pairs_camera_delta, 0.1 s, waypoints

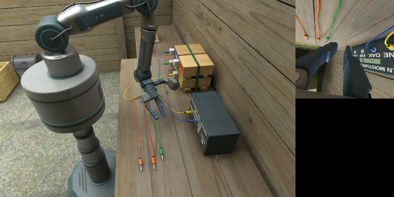R 78 91 1004, 43 89 -15, 90 -40 20, 22. Camera 810, -4 -76 -65

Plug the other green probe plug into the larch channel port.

position x=-4 y=+41 z=-35 rotation rx=-1.1 ry=+5.8 rz=+4.0
